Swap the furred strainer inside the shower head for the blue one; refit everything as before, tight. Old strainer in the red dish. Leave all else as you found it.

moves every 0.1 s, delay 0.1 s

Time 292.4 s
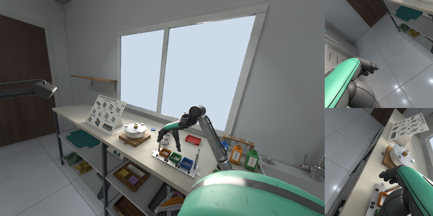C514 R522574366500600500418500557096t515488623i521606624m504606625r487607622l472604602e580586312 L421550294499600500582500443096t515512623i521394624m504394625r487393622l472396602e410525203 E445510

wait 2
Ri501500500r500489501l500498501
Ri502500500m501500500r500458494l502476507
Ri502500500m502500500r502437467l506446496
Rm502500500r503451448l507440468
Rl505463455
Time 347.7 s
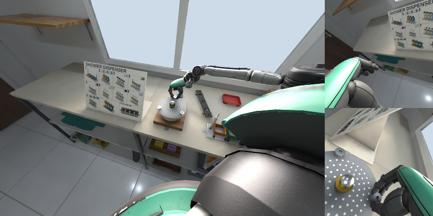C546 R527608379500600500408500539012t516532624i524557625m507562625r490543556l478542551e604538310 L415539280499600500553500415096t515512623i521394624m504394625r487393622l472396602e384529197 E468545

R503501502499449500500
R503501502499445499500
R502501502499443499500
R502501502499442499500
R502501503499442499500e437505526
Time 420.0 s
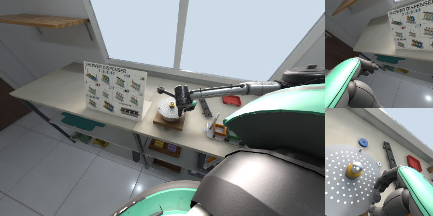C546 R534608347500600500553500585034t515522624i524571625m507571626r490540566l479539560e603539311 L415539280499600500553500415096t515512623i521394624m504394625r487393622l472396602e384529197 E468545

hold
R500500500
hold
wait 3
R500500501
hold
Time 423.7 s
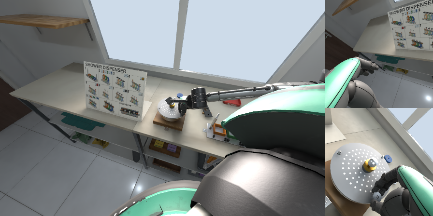C546 R534609347500600500495500600013t516533624i524560625m506562625r490541557l479540552e613532299 L415539280499600500553500415096t515512623i521394624m504394625r487393622l472396602e384529197 E468545

hold
R500500500500492500500r500502499l500501499
R500500500500482500500e509495487
R500500499500467500500
R501500499500457500500
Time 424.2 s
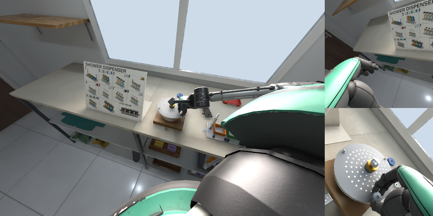C546 R534609347500600500484500599013t516533624i524559625m506562625r490543556l478542551e615530296 L415539280499600500553500415096t515512623i521394624m504394625r487393622l472396602e384529197 E468545

R501499499500455500500
R501500500500461500500
R501500500500465500500
R501500501500467500500
R501500501501468500500
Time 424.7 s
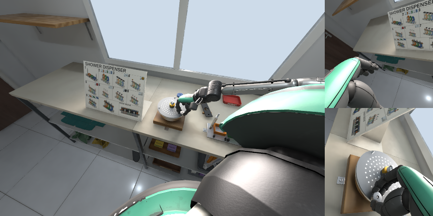C546 R534609346500600500425501566013t515533624i524559625m506562625r490543556l478542551e618524290 L415538280499600500553500415096t515512623i521394624m504394625r487393622l472396602e384529197 E468545

R502500501500467500500
R502500501500463500500
R501500501500458500500
R501501501500452500500
R501501501499446499500
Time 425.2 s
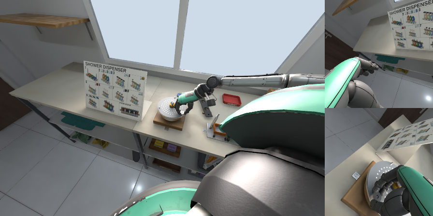C546 R535608347500600500401500510013t516533624i524560625m506562625r490543556l478542551e616528295 L415538280499600500553500415096t515512623i521394624m504394625r487393622l472396602e384529197 E468545

R501501501499442499500
R500501501499440499500t498517494m499490496e468521538
R500501501499439499500
R500500501500439498500
R500501501500440498500
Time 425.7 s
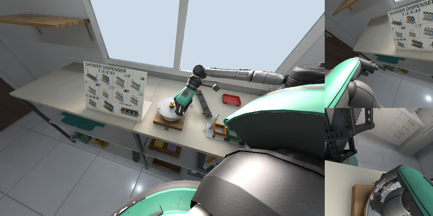C546 R534609347499600500436499423013t516533624i524560625m506562625r490543556l478542551e603538311 L415539280499600500553500415096t515512623i521394624m504394625r487393622l472396602e384529197 E468545

R500500501500440498500
R499500501500439498500
R499500501500439498500e472504516
R499500500500454498500
R499500500500476498500
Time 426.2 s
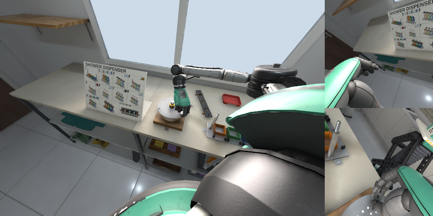C546 R534609347499600500533500406013t515533624i524559625m505562625r490543556l478542551e587544322 L415539280499600500553500415096t515512623i521394624m504394625r487393622l472396602e384529197 E468545

hold
hold
hold
R500500500500502499500t499513496i499494498m500493497
R500500499500504499500t500504499i500498499m500498499
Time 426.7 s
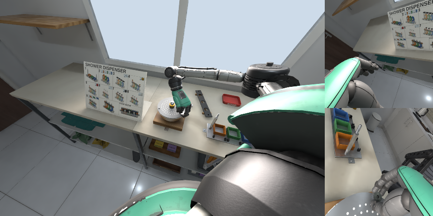C546 R534609347499600499552500415013t515533624i524559625m505562625r490543556l478542551e585544323 L415539281499600500553500415096t515512623i521394624m504394625r487393622l472396602e384529197 E468545

R500500499501511499500t500499500i500501500m500501500
R500500499501519499500t500499500i500502500m500501500
R501501500500535500500t500499500i500502500m500502500
R501500500500549500500t500498500i500502500m500502500
R502500500500558500500t500494500i500507500m500506500r500499502l500499501
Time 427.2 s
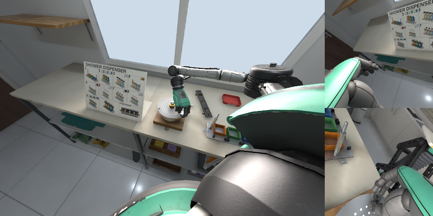C546 R534609347500600500526500404017t515531624i525562625m505564625r490543556l478542551e588544322 L415539280499600500553500415096t515512623i521394624m504394625r487393622l472396602e384529197 E468545

R501500499500559500500t500491500i499509500r500498504l500499503
R501500499500559500500t500494500i499507500m501504500r500499503l501498506
R501499499500559501500t500496500i499503500r500499506l501499504
R501499499501559501500t501498500
R501499499501559501500t501500500i500499500r500499505l500500502
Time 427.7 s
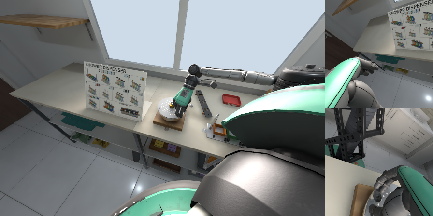C546 R534609347500600499432500426033t515523624i524571625m506570625r490541561l478540556e603539310 L415539281499600500553500415096t515512623i521394624m504394625r487393622l472396602e384529197 E468545

R500499499501559501500t500501500r500500502
R500499499500557501500r500500502l500500502e523479466
R500499499500550501500
R499499499501542501500
R499499499501536501500l501499501
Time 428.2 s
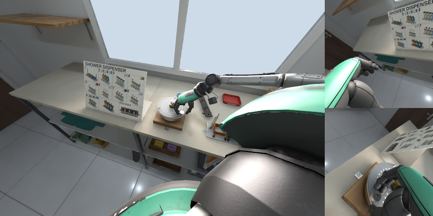C546 R535608347500600499401501516032t515523624i524570625m506570625r490540566l478540558e616527294 L415538280499600500553500415096t515512623i521394624m504394625r487393622l472396602e384529197 E468545

R498499498500534501500e504493491
R498500498499533501500
R498499499500534500500l500500501e503507496
R500501499500535500500
R499499501500542500500e497515507
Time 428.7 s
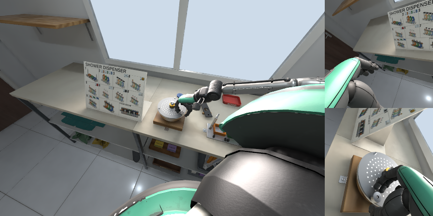C546 R534609346500600499428501569032t515523624i524570625m506570625r490540566l479539559e618526290 L415539281499600500553500415096t515512623i521394624m504394625r487393622l472396602e384529197 E468545

R499500501500550500500
R498499502501556500500
R499499502501558499500
R500499503500559499500
R500500502500560499500
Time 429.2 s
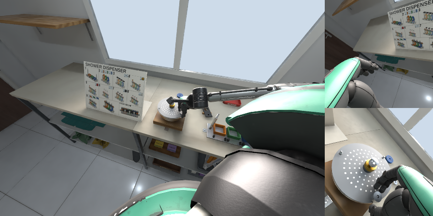C546 R534609347499600500505500600032t515523624i524570625m506570625r490540566l479539560e612533300 L415539280499600500553500415096t515512623i521394624m504394625r487393622l472396602e384529197 E468545

R500500501500560499500e457517542
R500500500499559499500
R500499501499543499500
R500500499499521499500
hold
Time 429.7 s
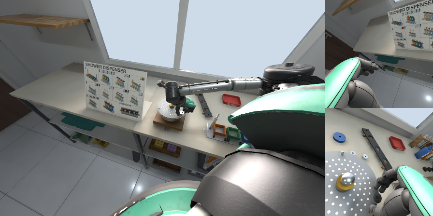C546 R534609347499600501584500554032t515523624i524570625m506570625r490540566l479539560e594541318 L415539280499600500553500415096t515512623i521394624m504394625r487393622l472396602e384529197 E468545

hold
hold
hold
Rt500501500
Rt500505500i500496500m500496500
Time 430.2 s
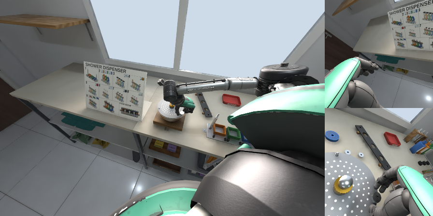C546 R534609347500600501587500550032t515523624i524570625m506570625r490540566l479539560e593542319 L415539281499600500553500415096t515512623i521394624m504394625r487393622l472396602e384529197 E468545

R500500500
Rt500504500i500496500m500496500
Rt500504500i500496500m500496500
Rt500504500i500496500m500496500
Rt500504500i500496500m500496500
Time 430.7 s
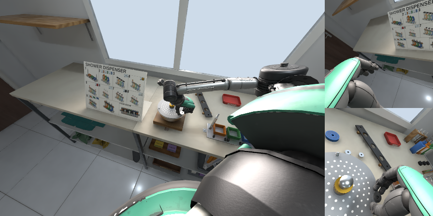C546 R534609347500600501587500550022t515529624i524565625m506565625r490540566l479539560e593542319 L415539280499600500553500415096t515512623i521394624m504394625r487393622l472396602e384529197 E468545

Rt500504500i500496500m500498500
Rt500499500i500496500m500501500
Ri500495500
Rt500506498i500498499m500496499l500500499
Rt501514497i499495498m500493498r500500497l500500497
Rt501513497l501500497
R500500500500494500500t501513496i499494498m499494497r500500497
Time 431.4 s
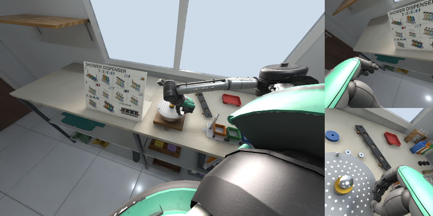C546 R534609347500600500587500550014t515532624i524560625m507563625r490540565l478539559e593542319 L415539280499600500553500415096t515512623i521394624m504394625r487393622l472396602e384529197 E468545

R500500500500485500500t501513496m499493497r500500497l501501498
R500500499500470500500t501514496l501501498
R500500499500455500500r500500497l500500498
R501500499500445500500t500515495m500493497r500500497l500500498
R501499499500441500500t501517494i498492497m500492497l500500498
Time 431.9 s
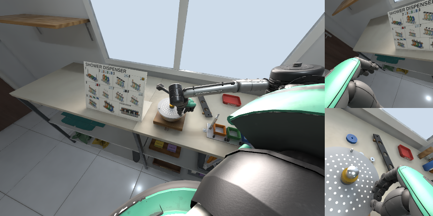C546 R534609347500600500562500578013t516533624i524559625m506562625r490540561l479540555e600540313 L415539281499600500553500415096t515512623i521394624m504394625r487393622l472396602e384529197 E468545

R501499499500440500500t501519493m500491497r500501497l500501498
R501500499500441500500l500501498
R501500499500445501500e524484461
R501500499500451501500t500518494m500491496r499501499l500501499
R501499500500456501500
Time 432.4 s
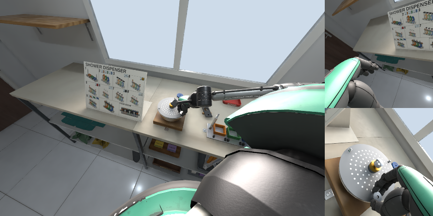C546 R534609347501600500467501594013t516534624i524560625m506562625r490541557l478541552e616530293 L415539281499600500553500415096t515512623i521394624m504394625r487393622l472396602e384529197 E468545

R502499500500462501500
R501500501500466501500m499490496r500502499
R501500501500468501500
R501500502500468501500
R502500502500466500500
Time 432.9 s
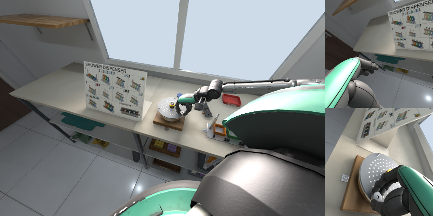C546 R534609346501600500415501553013t516534624i524560625m506562625r490543556l478542551e618526290 L415539280499600500553500415096t515512623i521394624m504394625r487393622l472396602e384529197 E468545

R502500502499461500500
R501500502499457500500
R501500502499451500500t499517494i498490497
R500500502499445500500
R500500502499441500500
